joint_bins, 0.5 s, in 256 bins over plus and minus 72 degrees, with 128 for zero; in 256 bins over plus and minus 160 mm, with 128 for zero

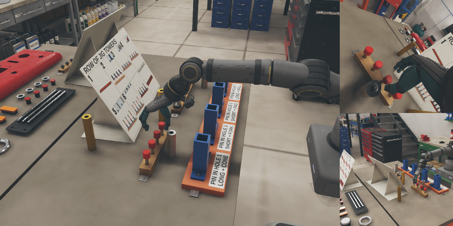R joints -38 60 -51 49 53 50 -17, 673 195 978, 0 0 -100, 97 26 0, 47, tips 13 9 104, 18 69 105, 3 69 105. Torso joints 531. Base. Camera 421 916 1521, 23 -81 -54, -96 -27 0

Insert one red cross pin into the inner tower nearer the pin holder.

127 129 131 134 129 122 124 48 128 142 128 128 116 128 128 116 128 128 128 128 128
